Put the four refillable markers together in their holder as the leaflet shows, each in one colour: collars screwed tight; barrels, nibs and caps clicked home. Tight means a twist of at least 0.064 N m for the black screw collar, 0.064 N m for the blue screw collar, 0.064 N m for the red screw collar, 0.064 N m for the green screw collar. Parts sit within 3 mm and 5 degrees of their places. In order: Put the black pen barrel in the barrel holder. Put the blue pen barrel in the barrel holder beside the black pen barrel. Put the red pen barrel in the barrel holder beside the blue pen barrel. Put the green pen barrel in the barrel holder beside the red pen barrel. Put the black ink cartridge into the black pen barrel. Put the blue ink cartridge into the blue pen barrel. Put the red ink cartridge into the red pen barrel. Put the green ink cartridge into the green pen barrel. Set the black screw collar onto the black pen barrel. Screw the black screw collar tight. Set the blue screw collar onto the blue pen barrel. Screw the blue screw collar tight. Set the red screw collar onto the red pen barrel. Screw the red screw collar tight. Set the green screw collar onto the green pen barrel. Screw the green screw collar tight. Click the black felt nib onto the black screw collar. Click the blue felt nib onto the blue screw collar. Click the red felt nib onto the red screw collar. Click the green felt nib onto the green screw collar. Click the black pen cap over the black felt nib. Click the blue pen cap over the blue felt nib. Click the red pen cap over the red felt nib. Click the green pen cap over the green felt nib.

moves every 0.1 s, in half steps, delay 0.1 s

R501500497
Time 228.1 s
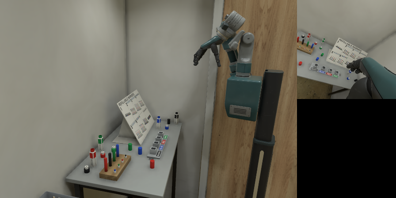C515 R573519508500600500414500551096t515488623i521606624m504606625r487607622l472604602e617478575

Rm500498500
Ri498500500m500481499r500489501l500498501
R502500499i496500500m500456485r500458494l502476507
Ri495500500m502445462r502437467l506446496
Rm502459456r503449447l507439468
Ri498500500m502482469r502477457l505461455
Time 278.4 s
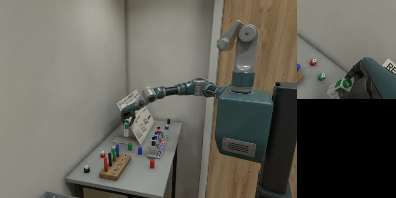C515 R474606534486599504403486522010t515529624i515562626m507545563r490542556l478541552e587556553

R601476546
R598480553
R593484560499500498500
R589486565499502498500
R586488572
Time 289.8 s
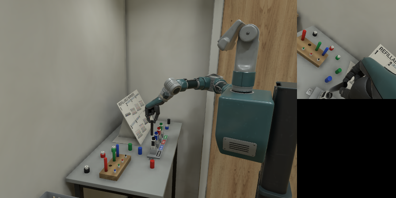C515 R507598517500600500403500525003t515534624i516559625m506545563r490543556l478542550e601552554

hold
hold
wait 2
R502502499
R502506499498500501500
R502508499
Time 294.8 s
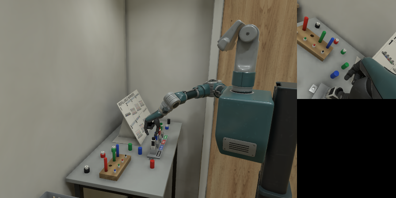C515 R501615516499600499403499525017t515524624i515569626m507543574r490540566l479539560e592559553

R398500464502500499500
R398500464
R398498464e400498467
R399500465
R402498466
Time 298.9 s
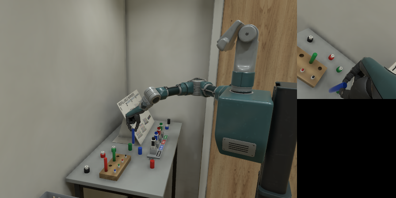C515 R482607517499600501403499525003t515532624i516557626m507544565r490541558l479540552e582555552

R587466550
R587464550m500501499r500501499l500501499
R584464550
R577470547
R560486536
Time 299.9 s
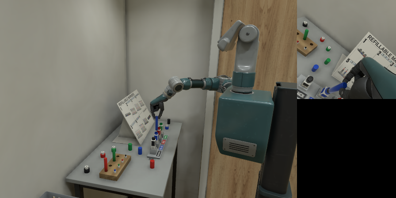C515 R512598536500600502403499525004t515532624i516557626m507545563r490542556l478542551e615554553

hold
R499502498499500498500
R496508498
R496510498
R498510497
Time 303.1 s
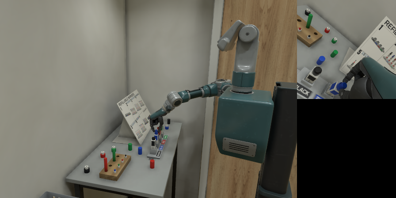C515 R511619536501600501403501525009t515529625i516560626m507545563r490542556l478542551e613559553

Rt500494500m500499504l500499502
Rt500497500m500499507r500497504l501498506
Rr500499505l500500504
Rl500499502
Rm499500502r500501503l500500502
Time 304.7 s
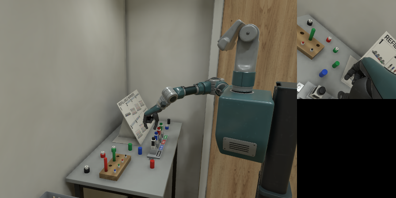C515 R497612521501600501403501525017t515525625i515570625m506543574r490540566l479539560e597557554

R431504420
R430504419
R430504419e396508472
R430506419e400502467
R428506420e403502460
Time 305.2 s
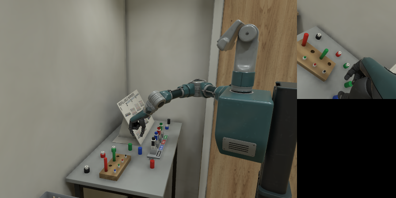C515 R481613502501600501403501525017t515525625i515570625m506543574r490540566l479539560e570559548

R428504420
R430504419499500503500
R430506419
R430506419e417504436
R428504420
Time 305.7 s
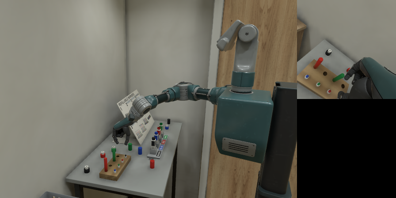C515 R462615482501600500403501525017t515525625i515570625m506543574r490540566l479539560e546561533

R430504423
R443510434
R462520453
R480520475
hold
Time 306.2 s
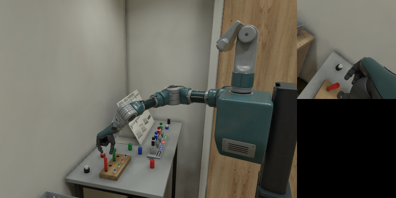C515 R449618468501600500403501525017t515525625i515570625m506543574r490540566l479539560e534563519

R501502497
hold
hold
R501516497
R499532498
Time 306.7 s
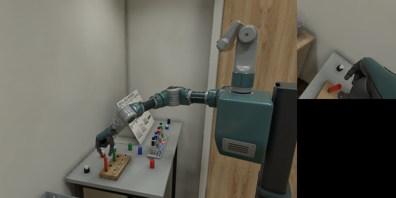C515 R449619468500600500403500525017t515525625i515570625m506543574r490540566l479539560e534564519

R501538497e500516496
R501532497e500512496
R502520499
hold
hold
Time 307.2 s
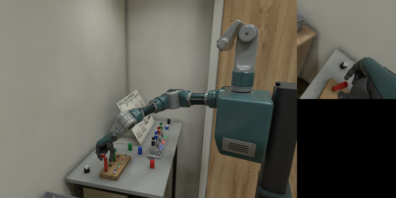C515 R449626468500600500403500525017t515525625i515570625m506543574r490540566l479539560e534567518

R501498497
Rt500504500i500497500
Rt500506500i500495500
Rt500506500i500495500
Rt500505500i500495500
Rt500505500i501495500
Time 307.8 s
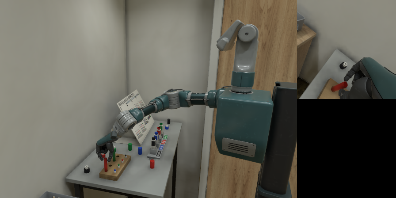C515 R449626468500600500403500525008t515531625i515564625m506543574r490540566l479539560e534567518

Rt500505500i501495500
Rt500505500i501495500
Rt500502499i500498499
Rt500507498i500493498m500500499r500501499l500500499
Rt501512496i502488496m500500497r500500497l500500497
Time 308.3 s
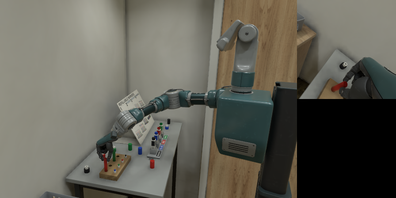C515 R449626468500600500403500525003t515534625i515561625m506543573r490540565l479539559e534567518

R501496497t501515495i502486495l501500497
R501476497m500500497r500500497
R504452502t501515495i502486495m500500497r500500497l501501497
R521442523t502515495m500500497
R540450546m500500497r500500497l500500498
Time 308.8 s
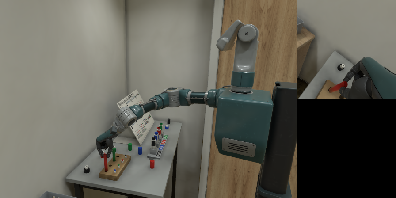C515 R451617471500600500403500525002t515535624i516560625m507544569r490540561l479540555e535564521

R555462567m500500497r500500497l500500498e557474566
R565472575e569478571
R567478579m500500497r500501498l500501498e578484570
R567480579e581490563
R565480580e585486558
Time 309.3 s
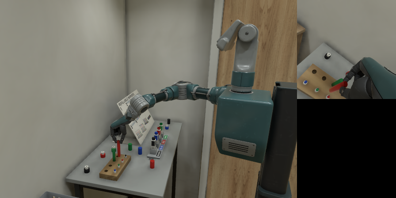C515 R467611491499600500403499525002t515535624i516560625m507544565r491541558l479540552e553559538

R565478580m500501498r499501499l500501499
R567478579
R566478577
R566478577r500501499l500501499
R565478580e595488529
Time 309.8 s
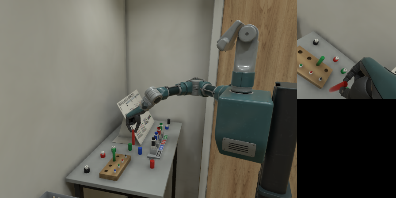C515 R483606511499600500403499525002t515535624i516560625m507545563r490542557l478541551e577556550

R565480580e595488522
R565478580502500499500e595490517
R566478577
R566480577
R565480580
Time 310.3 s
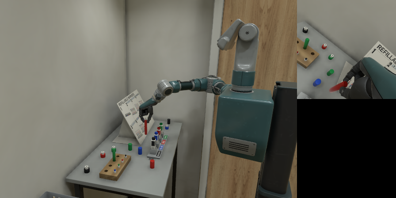C515 R501600534500600501403499525002t515535624i516560625m507545563r490542556l478542551e602554554

R565478580
R564478578
R560480571
R545496555
R530510533
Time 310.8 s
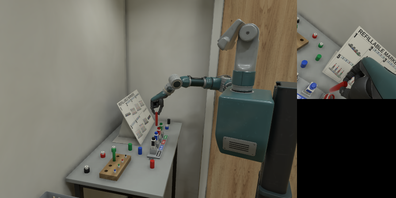C515 R516597553500600501403500525002t515535624i516560625m507545563r490542556l478542551e621554552

R513512513501500497500
R504504502
hold
hold
R501498497501500502500
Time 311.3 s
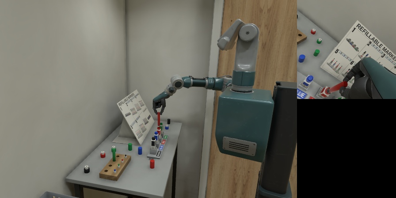C515 R517598554501600501403501525002t515535624i516560625m507545563r490542556l478542551e622554552

R501502497
R502508496499500503500
R502512496
R502510496499500503500
R501508495
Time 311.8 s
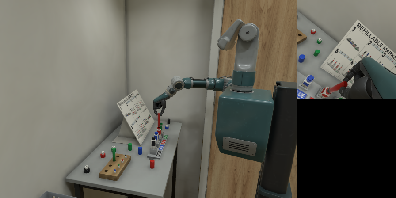C515 R517600554499600501403499525002t515535624i516560625m507545563r490542556l478542551e624555551

R502508496
R501508497
R501508497
R500508496
R500506496
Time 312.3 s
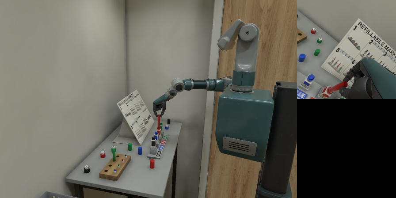C515 R517602554498600501403498525002t515535624i516560625m507545563r490542556l478542551e624555551

R501504497
hold
hold
hold
R500518496e502516499
R500540496e500518500
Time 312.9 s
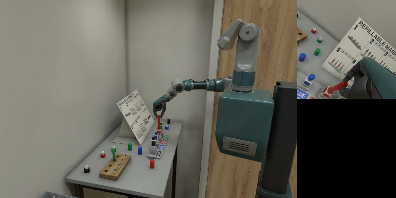C515 R517604554498600501403498525002t515535624i516560625m507545563r490542556l478542551e624556551

R501554497
R501554497
R502552496
R502544496
R501526497
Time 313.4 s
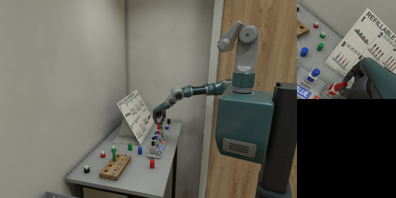C515 R517617554499600501403499525002t515535624i516560625m507545563r490542556l478542551e623559551

R501508497
hold
hold
Rt501511497i502489497r500501500
Rt500504499i500496499
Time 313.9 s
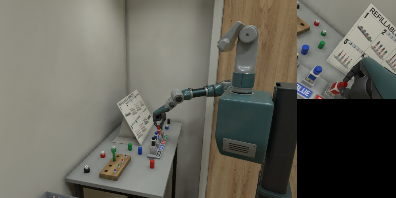C515 R517619554499600501403498525002t515535624i516560625m507545563r490542556l478542551e623560551

Rt500499500i500501500r500499500
Rt500499500r500499500
Rt500498500i500502500
Rt500498500
Rt500493500i499505500m500500502r500500501l500499501
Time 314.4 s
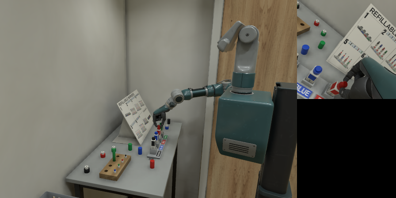C515 R517619554499600501403498525007t515532625i515563626m507545563r490542556l478542551e623560551

Rt500492500i499506500r500498503
Ri500505500m500499507r500499506l501498505
Rm500499504r500499504l501499503
Rm499499507r500500503l501499506
Rm499500505r500500502l500499504
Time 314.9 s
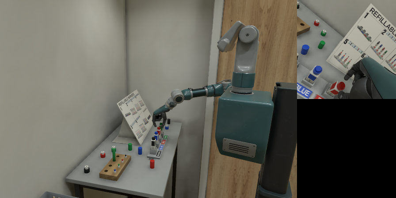C515 R517619554499600501403498525017t515525625i515569626m506543571r490540562l479540557e623560551

Rm500500505r500500502l500499504
Rr500500502
R501498497m500500501r500500502
Rr500500502
R501494497
R497476495
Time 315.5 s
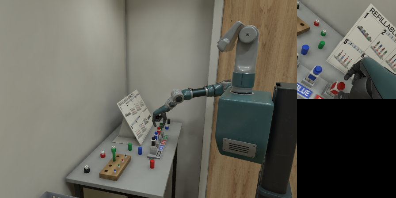C515 R517619554499600501403498525017t515525625i515569626m506543574r490540565l478539559e623560551

R490458487
R469458465
R449470442
R433486428
R428498424e417504510
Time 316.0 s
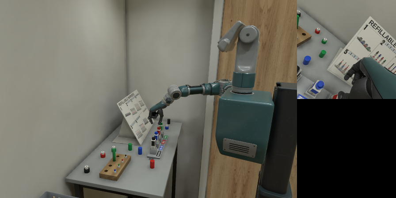C515 R507611544499600501403498525017t515525625i515569626m506543574r490540566l478539559e613560553

R428504424499500498500e408500507
R430504423
R430506423
R430504423
R428506424
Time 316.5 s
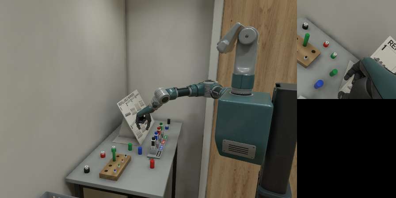C515 R487613523500600500403500525017t515525625i515569626m506543574r490540566l478539559e589561553

R427504423
R427506423
R430506423e405506464
R430506423e411500461
R430504423
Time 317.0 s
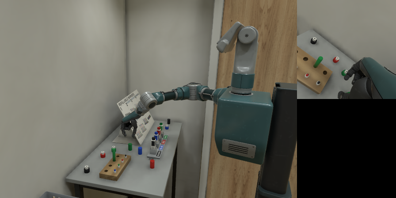C515 R468615503500600500403500525017t515525625i515569626m506543574r490540566l478539559e564563545

R431504425
R435504432500500500500
R453514449
R471522468
R489518486
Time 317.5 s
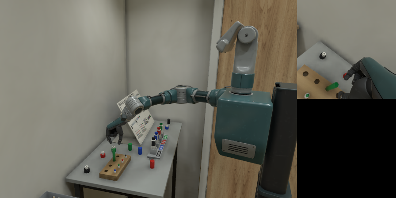C515 R455618490500600500403500525017t515524625i515569626m506543574r490540566l478539559e547566534

R499506494
hold
hold
R501516497
R501532497
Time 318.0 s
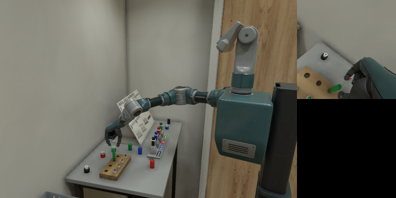C515 R455619490500600500403500525017t515525625i515569626m506543574r490540566l478539559e547567533

R501538497e497514495
R501532497
R501518497
hold
hold
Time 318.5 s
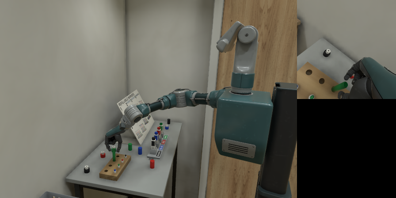C515 R455626490500600500403500525017t515524625i515569626m506543574r490540566l478539559e547570532

R502500499
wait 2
R501498497t501506500i500494500
hold
Rt500506500i500494500
Rt500505500i500494500
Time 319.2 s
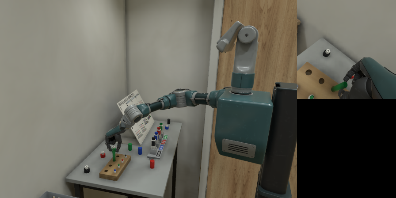C515 R455626490500600500403500525008t515531625i516563626m506543574r490540566l478539559e547570533

Rt499505500i500494500
Rt500505500i501493500
Rt500503499i500496499
Rt501508497i501491497m500500499r500500499l500500499
Rt501514495i502487495m500500497r500500497l501500497
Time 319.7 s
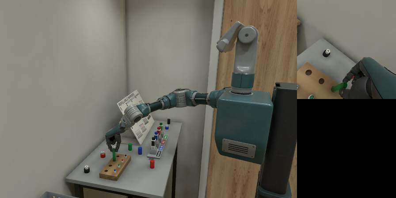C515 R455626490500600500403500525004t515533625i516559626m506543574r490540565l478539559e547570532

Rt502516494i503486494
R501486497t502516495i503485495m500500497r500500497l501501497
R501464497m500500497r500500497l501501497
R506438506m500500497
R518422517i502484494m500500497r500500497l500500498
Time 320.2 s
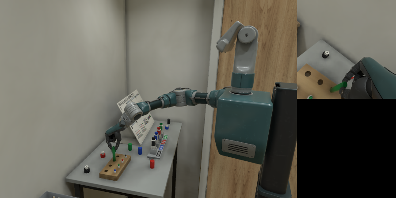C515 R455620490500600500403500525002t515534624i517558626m506544569r490540561l479540555e548567533

R535430538
R552454559m500500497r500501497l500500498e560474545
R565474575e574482549
R568480581i501485494m500500497l500501498e583486548
R567482579e587490543
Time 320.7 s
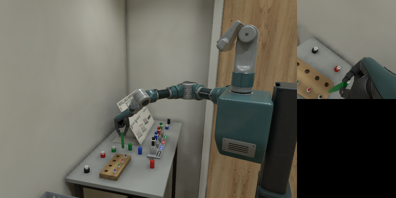C515 R470608509500600500403500525002t515534624i516558626m506544565r491541557l479540552e564560545

R566484577t503515495m500501498r499501499e585492535
R567482576e586492530
R567484576501500497500e588492526
R567482579r500502499l500501499e587492520
R567482579e589490516
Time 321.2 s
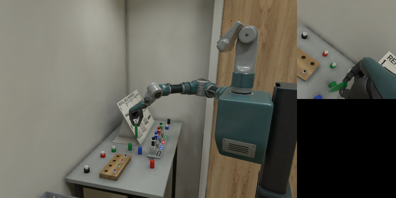C515 R487603530500600500403500525003t516534624i516558626m506545563r490543556l478541551e587558553

R567482579
R566482577
R566482577
R567484579
R567482579
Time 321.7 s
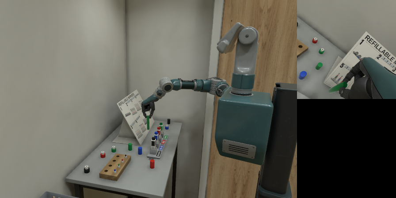C515 R504599551500600500403500525003t516534624i516558626m506545563r490543556l478542550e608557554

R567482579
R566482577e562492490
R564484574499500498500e554492488
R555492563e541494491
R538508543
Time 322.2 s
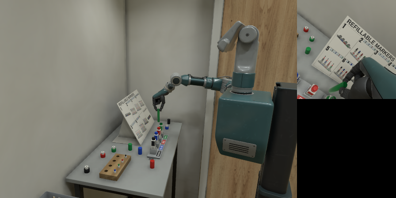C515 R519596569501600499403501525003t516534624i516558626m506545563r490543556l478542550e623556551

R521512523
R509506506
R502500499
hold
hold
hold
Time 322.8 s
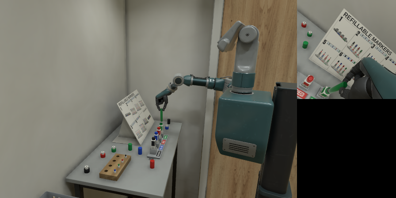C515 R522598572501600499403501525003t516534624i516558626m506545563r490543556l478542550e625556551

hold
R502502496501500502500
R501506495503500505500
R501508495503500505500
R500508493503500505500
R500508496t501515495
R501508497
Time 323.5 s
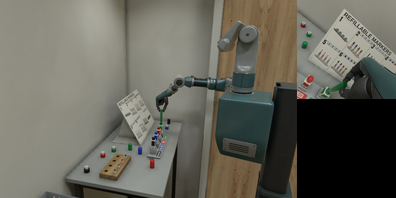C515 R521600572497600501403497525003t516534624i516558626m506545563r490543556l478542550e627556550

R501508497
R501508497
R501508497
R502506496
R502504496
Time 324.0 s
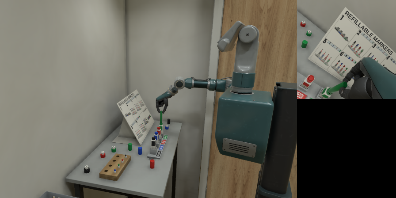C515 R521602572497600501403497525003t515534624i516558626m506545563r490543556l478542550e627557550

hold
hold
hold
R500518496
R500540496
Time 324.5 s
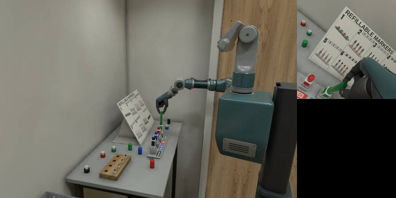C515 R522604572497600502403497525003t515534624i516558626m506545563r490543556l478542550e628557550

R501556497
R501558497
R501554497
R501544497
R501524497
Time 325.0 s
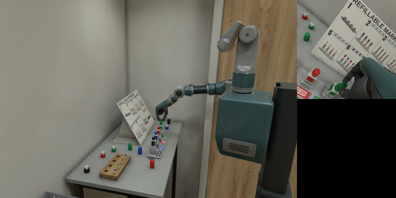C515 R521618572498600501403497525003t515534624i516558626m506545563r490543556l478542550e627559550

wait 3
R501498497
Rt501511497i502488496
Rt500504499i500496499
Rt500499500i500501500
Rt500499500i500501500
Rt500498500i500502500
Rt500498500
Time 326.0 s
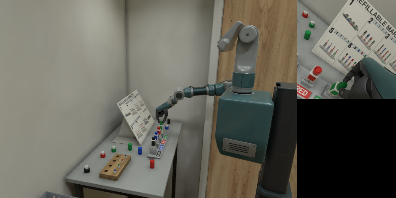C515 R521619572497600502403497525006t515531625i516560626m506545563r490543556l478542550e627559550

Rt500495499i499507499m500500502r500499501l500499501
Rt500490500i499511500m500499505r500499502l501497503
Rt500488500i499513500m500499504r500498506l500499504
Rt500492500i500509500m500498505r500499504l500499503
Rm500498504r500497504l501500506
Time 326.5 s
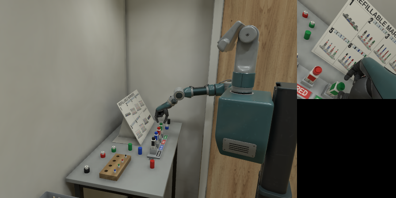C515 R521619572497600502403497525023t515521624i515572626m506544568r490541560l478540554e627559550

Rm500500506r500499505
hold
Rr500501503
hold
hold
